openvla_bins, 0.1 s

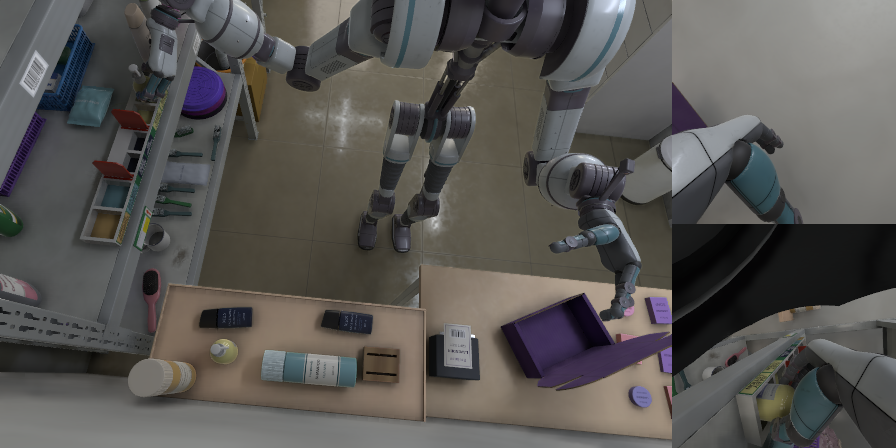R -513 -375 1052, -72 40 57, 24 91 -33, 49, tips 20 22 153, 30 91 155, 6 90 155. L 455 98 706, -80 46 -39, -57 -79 23, 119, tips 21 13 152, 30 -130 154, 6 -130 154. Base. Camera 1045, 6 -36 -93

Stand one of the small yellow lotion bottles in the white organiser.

128 128 128 128 128 128 105 128 128 128 128 128 128 128 128 128 128 128 128 128 128 128 255 128 128 128 128 128 128 128 128 128 128 128 128
